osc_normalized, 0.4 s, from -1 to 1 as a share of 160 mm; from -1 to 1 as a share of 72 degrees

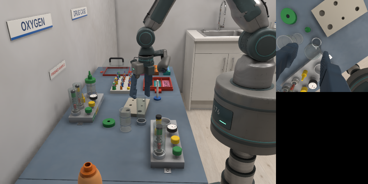R 471 -118 147, -1 0 -100, -97 -26 1, 56. Base. Camera 722 763 549, -22 -89 -40, -97 24 -2

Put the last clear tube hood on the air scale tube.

[0.024, 0.007, -0.148, -0.003, -0.002, -0.003, -0.03, 0.000, 0.000, 0.000]
